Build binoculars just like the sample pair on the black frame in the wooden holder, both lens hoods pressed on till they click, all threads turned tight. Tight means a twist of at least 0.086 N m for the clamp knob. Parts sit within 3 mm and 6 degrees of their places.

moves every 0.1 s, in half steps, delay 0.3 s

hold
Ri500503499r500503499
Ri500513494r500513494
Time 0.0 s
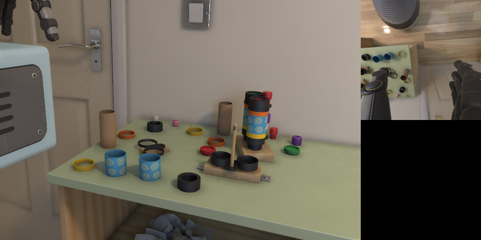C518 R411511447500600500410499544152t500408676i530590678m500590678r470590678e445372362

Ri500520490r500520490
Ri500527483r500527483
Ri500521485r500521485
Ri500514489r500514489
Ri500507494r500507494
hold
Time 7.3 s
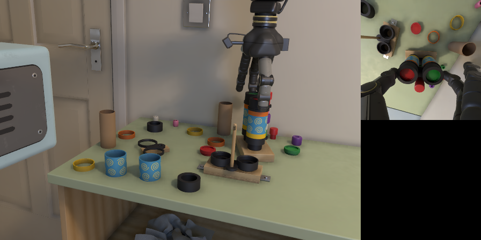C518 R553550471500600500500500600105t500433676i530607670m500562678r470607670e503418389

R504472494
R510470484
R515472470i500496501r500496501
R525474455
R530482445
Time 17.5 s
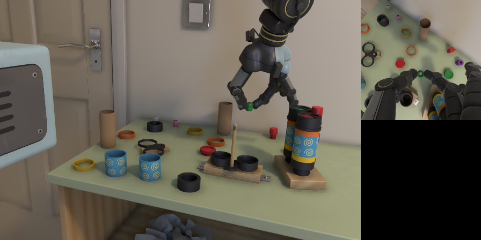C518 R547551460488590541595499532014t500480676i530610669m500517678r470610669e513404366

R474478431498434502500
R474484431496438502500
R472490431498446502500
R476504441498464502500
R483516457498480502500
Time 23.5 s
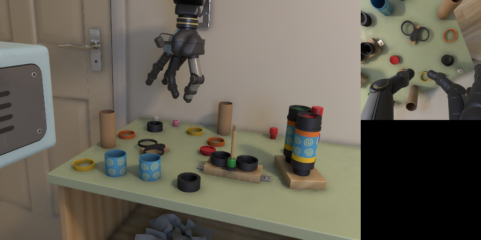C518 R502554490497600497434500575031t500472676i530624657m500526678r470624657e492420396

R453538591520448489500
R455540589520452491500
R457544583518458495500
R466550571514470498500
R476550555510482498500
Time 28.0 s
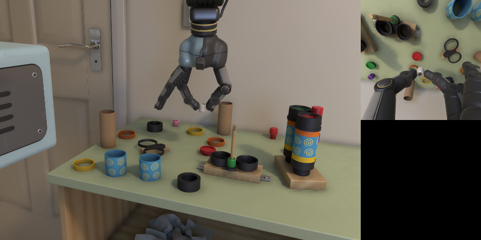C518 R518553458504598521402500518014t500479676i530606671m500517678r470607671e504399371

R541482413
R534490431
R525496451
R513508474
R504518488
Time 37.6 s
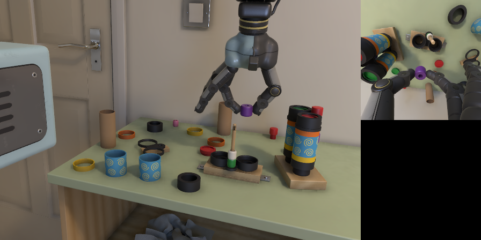C518 R540550443505598521402501518024t500475676i530607670m500522678r470605671e517397353

R493508474
R498516490
R500514498
R500506500
hold
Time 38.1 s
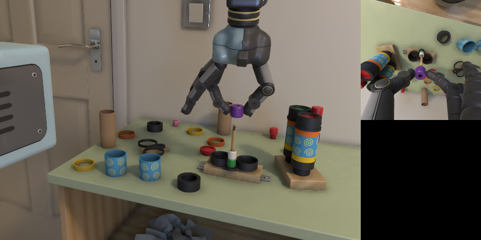C518 R533547429504598521402501518024t500475676i530606671m500522678r470605671e512389345

hold
R498504502
R496508500
R498510500
R500510500
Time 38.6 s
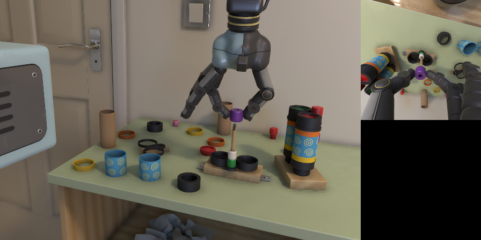C518 R533549428504598521402500518024t500475676i530605671m500522678r470605671e512390346

R500510500
R498512500
R498518500
R500524500
R502534500
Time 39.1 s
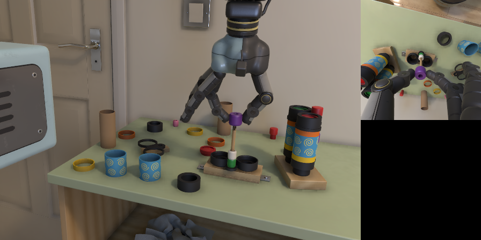C518 R533551429504598521402500518024t500475676i530605671m500522678r470605671e513391348

R500540500
R500544498
R498540500m500495499
R500530500t500501500m500498500
R498520500t500499500m500501500
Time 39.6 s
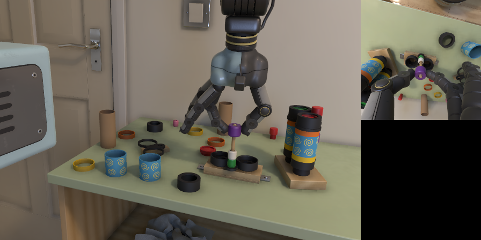C518 R533559429504598521402500518024t500475676i530605671m500522678r470605671e515395353

R500510498
Rt500499500
Rt500499500m500501500
Rt500496500m500503500
Rm500504500
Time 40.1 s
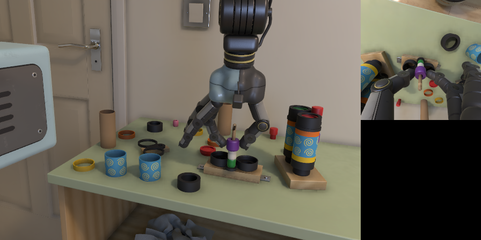C518 R532566429504598521402500518026t500473676i530605671m500523678r470605671e516399357

R500500500i500508495m500504500r500508495
Ri500513491r500512492
R500498500i500514490r500515490
R500486500i500511491
R500470500i500507494r500507494
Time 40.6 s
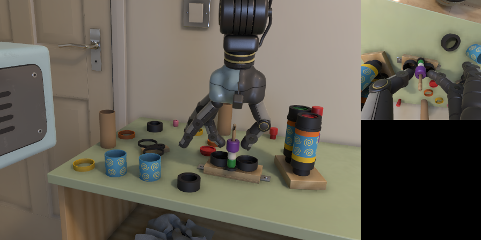C518 R533566428504598521402500518033t500470676i530607670m500527678r470607670e516399357

R500448500r500504497
R500436502t500502500i500504496m500498500r500503497
R500434504i500503497m500496499r500501499
R496442508500500502500t500504499i500500499m500493498r500494505
R491460524t500501500i500504496m500499500r500501499
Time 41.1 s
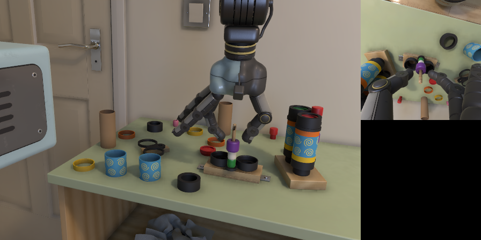C518 R533560429504598521402500518035t500469676i530621661m500528678r470623659e515396354

R485478544i500505496
R476494569i500509492m500503501
R471504587i500505496
R467512595i500503497
R465518599
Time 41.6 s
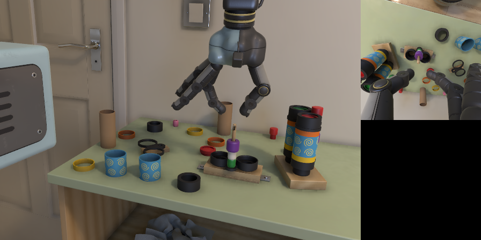C518 R531547433503598521402500518029t500472676i530619662m500524678r470623658e512390348

R465520599
R465522597
R465524595
R465524597502500498500
R467524597
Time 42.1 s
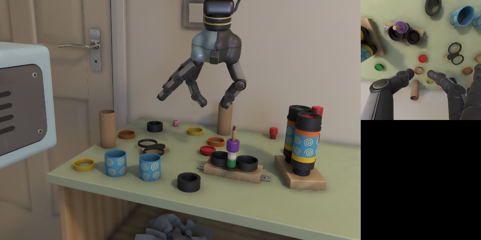C518 R522550458503598520402499518031t500471676i530624657m500526678r470625657e508399365

R465526597
R467528595
R467528595
R467530595
R465532595
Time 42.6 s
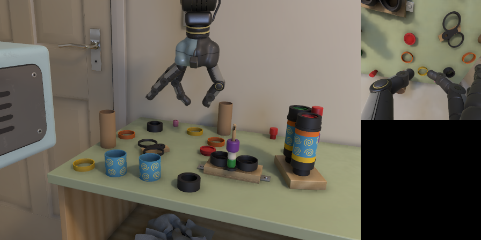C518 R513557483503598520402500518031t500471676i530625657m500526678r470625657e503412384

R467536593
R469540589
R474544573
R482546555
R491540530
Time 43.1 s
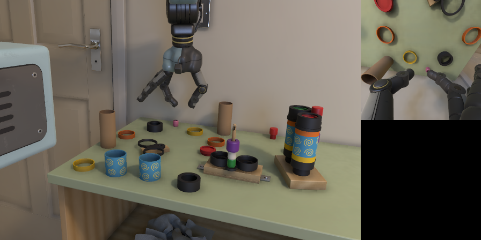C518 R503565508503598520402500518031t500471676i530625657m500526678r470625657e496431400

R498530510
R500516502
hold
hold
hold
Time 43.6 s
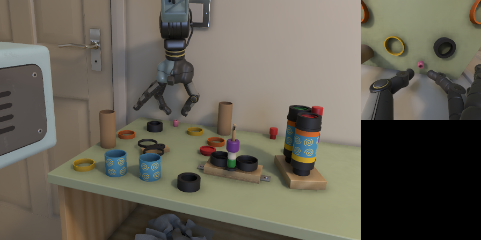C518 R499576521503598521402500518031t500471676i530625657m500526678r470625657e491446409

R500498498
hold
R500506500
R500518500
R500528500
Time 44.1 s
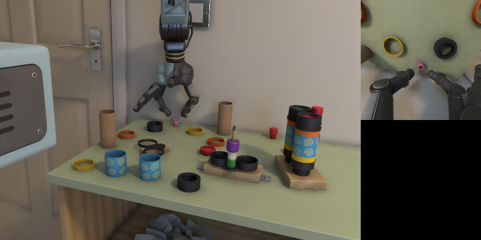C518 R499576521504598521402500518031t500471676i530625657m500526678r470625657e491447409

R500530500
R500526498t500503500m500496500
R500518498t500505500m500495500
R502508500m500495500
Rt500505500m500495500
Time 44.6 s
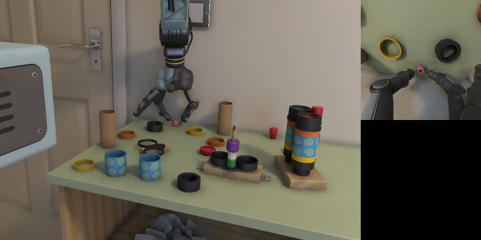C518 R499581521504598521402500518031t500471676i530625657m500526678r470625657e491450410

Rt500505500m500495500
Rm500495500
Rt500505500m500495500
Rt500501500m500497499
Rt500503499i500495504m500494497r500495504
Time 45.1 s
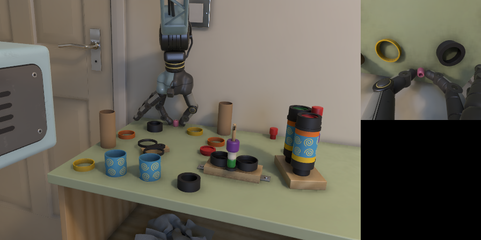C518 R499584521504598521402500518018t500478676i530625657m500519678r470625657e491452410

R500494500i500493506r500493506
R500480498t500505499i500492506m500493498r500492506
R504464488i500492506r500493506
R511452468i500492506r500493505
R520448443i500493505r500493505
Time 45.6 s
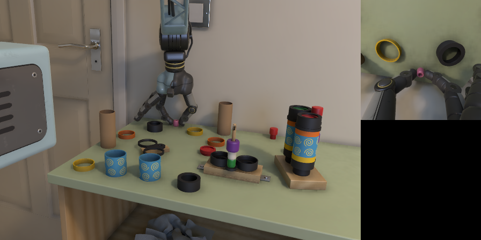C518 R499583521504598521402500518014t500479676i530621660m500517678r470621660e491451410

R528448423t500504498i500493505r500492505
R533454409
R535458403i500496502r500495503
R535462403
R535464401
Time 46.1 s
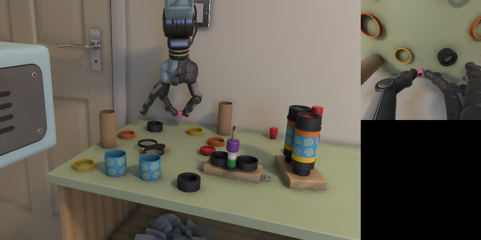C518 R503572510504598522402500518014t500480676i530610668m500517679r470610668e495435403

R537466401
R537466399
R537466401
R535468401
R535468401
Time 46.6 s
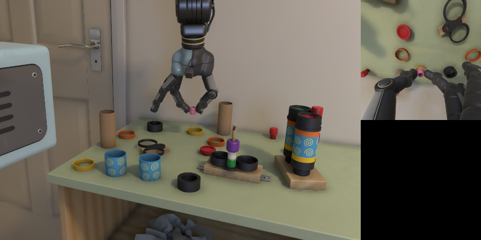C518 R512562484504597522402500518014t500480676i530605671m500517679r470605671e502415386

R535468399
R537470399
R537472399
R535474403
R533476409
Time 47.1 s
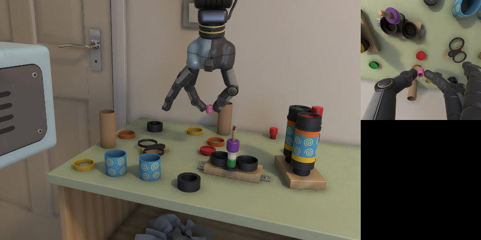C518 R522553458504598522402500517014t500480676i530605670m500517679r470605671e507400367

R530482423
R522490441
R513502462
R505514482
R502518494
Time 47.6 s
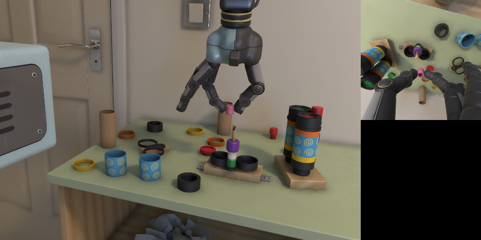C518 R531547434504598522402500518014t500480676i530605670m500517679r470605671e511390349

hold
hold
hold
hold
R500504502
